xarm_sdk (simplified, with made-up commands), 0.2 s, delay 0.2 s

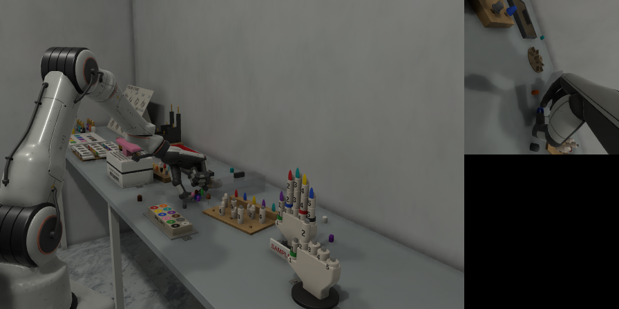R 697 56 13, -8 -50 -86, 97 -24 5, 6, tips 24 46 154, 25 85 157, 9 62 97, -14 58 86, -30 57 78. Base. Camera -328 -705 508, 82 50 -26, 53 -85 2
arm.set_servo_cartesian([697.5, 55.5, 12.8, 176.6, 30.2, 74.2])
arm.set_gripper_position(40)
arm.move_thumb(24.5, 45.7, 154.3)
arm.move_index(25.4, 84.6, 157.1)
arm.move_middle(8.9, 62.4, 96.5)
arm.move_ring(-14.2, 58.2, 86.3)
arm.move_little(-30.5, 56.8, 78.1)
base.move(0.0, 0.0, 0.0)

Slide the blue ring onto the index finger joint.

arm.set_servo_cartesian([706.6, 86.1, 31.5, 176.6, 30.2, 78.5])
arm.set_gripper_position(0)
arm.move_thumb(25.0, 47.6, 153.4)
arm.move_index(25.4, 81.6, 155.0)
arm.move_middle(8.8, 62.4, 96.1)
arm.move_ring(-14.8, 58.8, 85.7)
arm.move_little(-30.5, 57.7, 77.1)
base.move(0.0, 0.2, 0.0)
